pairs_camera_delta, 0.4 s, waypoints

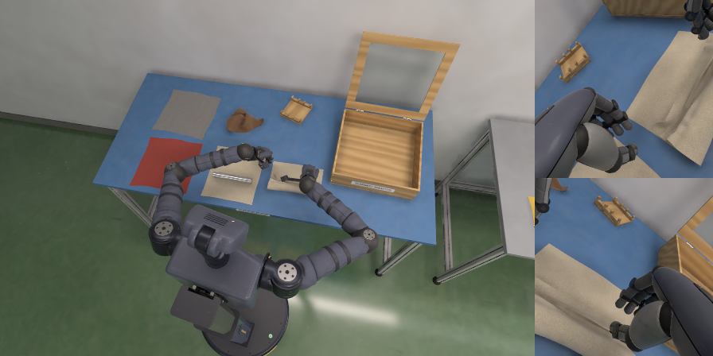R 175 2 1572, 1 36 93, 22 -91 35, 18, tips 15 30 124, 21 63 125, 4 63 126, -12 64 122, -28 66 110. L -8 -62 1615, 4 55 83, -66 64 -40, 18, tips 15 -30 125, 21 -63 125, 4 -64 125, -13 -64 122, -27 -66 109. Base. Camera 2341, -4 -47 -88

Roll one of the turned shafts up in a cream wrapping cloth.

R: position x=-50 y=+32 z=-24 rotation rx=+12.6 ry=+4.8 rz=-2.4 grip=+1 thumb thumb_x=+0 thumb_y=+0 thumb_z=+0 index index_x=+0 index_y=+0 index_z=+0 middle middle_x=+0 middle_y=+0 middle_z=+0 ring ring_x=+0 ring_y=+0 ring_z=+0 little little_x=+0 little_y=+0 little_z=+0 | L: position x=-56 y=-6 z=-5 rotation rx=+6.7 ry=+12.5 rz=+20.8 grip=-1 thumb thumb_x=+0 thumb_y=+0 thumb_z=+0 index index_x=+1 index_y=+1 index_z=+0 middle middle_x=+0 middle_y=+0 middle_z=+0 ring ring_x=+1 ring_y=+0 ring_z=+0 little little_x=+0 little_y=+0 little_z=+0 | base forward=+0 left=+0 turn_left=+0.0
